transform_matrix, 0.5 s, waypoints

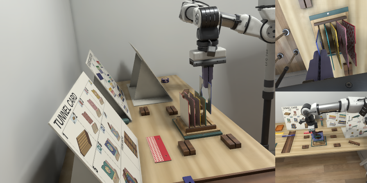R 657 237 970, -1 -6 -100, 100 -8 0, 2. Base. Camera 1051 1068 1235, -17 -94 -29, -98 20 -9
matrix: 0.076 0.997 -0.006 0.657 0.995 -0.077 -0.056 0.237 -0.057 -0.002 -0.998 0.970; gripper: 0.002
base: 0.000 0.000 0.000

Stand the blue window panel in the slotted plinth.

matrix: 0.076 0.997 -0.004 0.657 0.996 -0.077 -0.054 0.237 -0.054 0.000 -0.999 0.940; gripper: 0.000
